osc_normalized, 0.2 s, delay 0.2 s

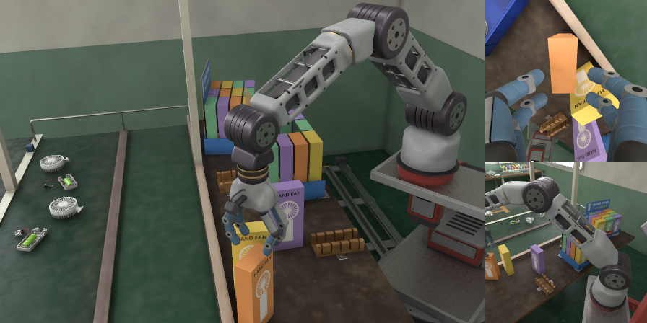R 974 -57 226, -1 0 -100, 23 -97 0, 54, tips 18 -35 147, 18 35 147, -18 35 147, -18 -35 147. Base. Camera 1546 492 834, -62 -63 -47, -70 72 -4

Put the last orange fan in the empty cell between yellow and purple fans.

[0.000, 0.004, -0.006, 0.000, 0.000, 0.000, 0.14, 0.000, 0.000, 0.000, 0.000, 0.000, 0.000, 0.000, 0.000, 0.000, 0.000, 0.000, 0.000, 0.000, 0.000, 0.000]
